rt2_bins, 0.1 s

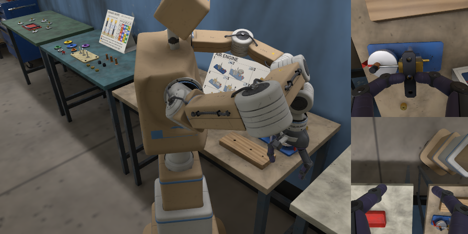R 305 -361 1156, 0 0 -100, -57 82 0, 80, tips 0 -49 146, 0 48 147. L 469 111 959, 1 0 -100, -52 85 0, 14, tips 0 16 129, 0 -15 130. Base. Camera -28 -1006 1794, 3 83 -55, 100 -7 -7

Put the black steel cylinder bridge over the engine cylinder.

0 128 128 128 128 128 128 92 128 128 128 128 128 128 128 129 128 128 128 128 255 128 128 128 128 128 128 128 128 128
